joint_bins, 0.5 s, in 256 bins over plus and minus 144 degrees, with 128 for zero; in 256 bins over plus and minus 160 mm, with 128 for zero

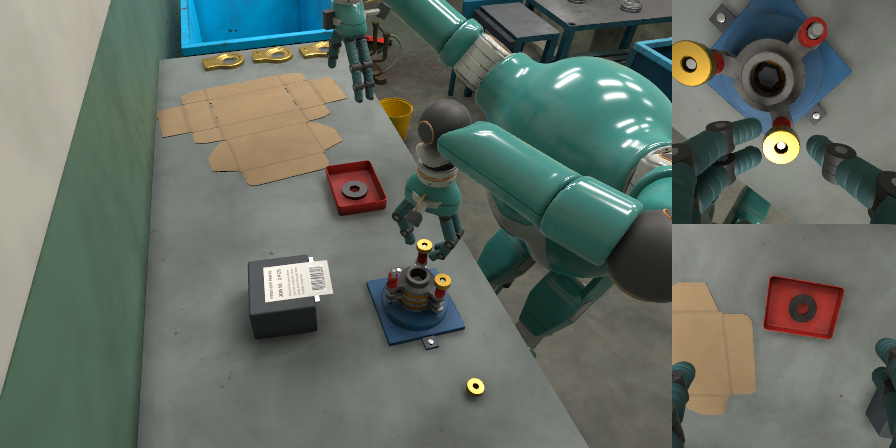R joints 150 87 -85 107 126 -109 -33, 400 -258 271, 0 0 -100, 0 100 0, 126, tips 0 -75 146, 12 74 147, -12 74 147. L joints 132 60 -80 116 -68 88 26, 415 78 120, 1 0 -100, 53 -85 0, 32, tips 0 25 145, 12 -24 146, -12 -24 146. Torso joints 385. Base. Camera 778 530 715, -29 -66 -70, -91 42 -1

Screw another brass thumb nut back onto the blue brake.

128 128 128 128 128 128 128 255 128 128 128 128 128 128 128 128 128 133 129 121 128 130 124 183 65 128 128 128 128 128 128 128 128 128 128 128 128 128
